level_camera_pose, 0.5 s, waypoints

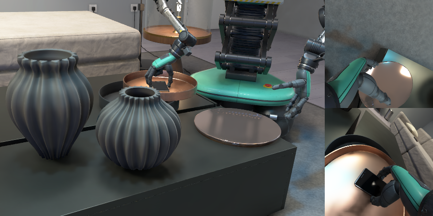R 15 480 1464, -1 100 5, -99 -1 -15, 61, tips 15 9 124, 23 86 125, 6 85 126, -10 43 56, -22 41 51. L 443 431 1190, -84 51 -20, -54 -83 13, 96, tips 15 13 123, 21 -105 124, 4 -107 125, -12 -107 122, -28 -101 104. Camera 810, 2 37 93, 100 -5 0
R504620616499600505401499485061t500500500i500500500m500500500r500500500l500500500 L611608547416551480446417513096t500500500i500500500m500500500r500500500l500500500

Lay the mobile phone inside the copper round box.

R504620616499600505401499485066t500497500i500503500m500503500 L611608546416550479446416513096t500499500r501501500l500497499
